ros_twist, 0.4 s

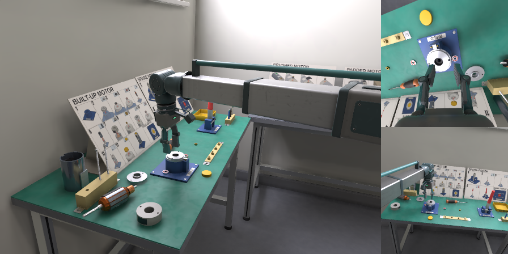R 813 -289 105, -7 -8 -99, 20 98 -9, 42. Base. Camera 452 498 500, 33 -88 -35, -93 -35 2

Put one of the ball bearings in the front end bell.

twist: {linear: {x: 0.006, y: 0.010, z: 0.000}, angular: {x: 0.00, y: -0.08, z: -0.69}}
gripper: {position: 0.042}
cmd_vel: {linear: {x: 0.000, y: 0.000}, angular: {z: 0.000}}
